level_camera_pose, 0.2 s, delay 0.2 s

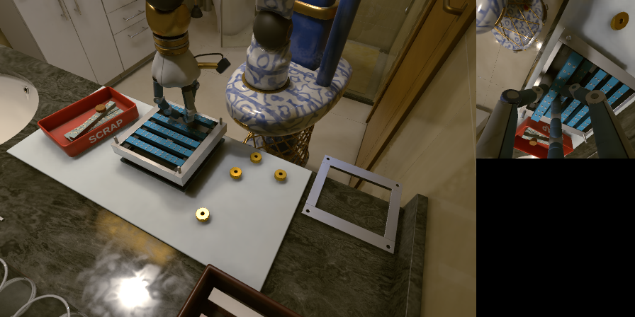R -107 391 454, 0 100 0, -45 0 -89, 18, tips 0 -20 147, 14 8 145, -12 8 146. Camera 481, 3 77 64, 100 -4 0
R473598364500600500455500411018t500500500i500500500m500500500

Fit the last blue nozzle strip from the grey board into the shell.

R474599364500600500455500411003t500505498i501497500m501495498
